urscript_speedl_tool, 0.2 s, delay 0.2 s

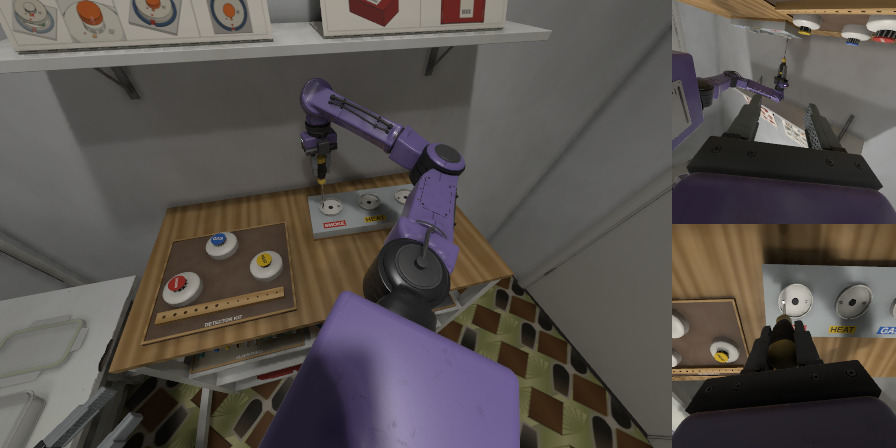R -49 426 599, 0 100 0, 92 0 38, 30. L -344 454 10, 46 6 89, -89 1 46, 60. Base. Head -62 49. Camera 648, 0 76 66, 100 0 0

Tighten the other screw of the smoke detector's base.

speedl(in_tool([-0.002, 0.003, 0.013, 0.00, -0.01, 0.87]), a=5) # right
rq_move(199) # right
speedl(in_tool([0.000, 0.000, 0.000, 0.00, 0.00, 0.00]), a=5) # left
rq_move(91) # left
set_base([0.000, 0.000, 0.00])
set_head([0.00, 0.00])
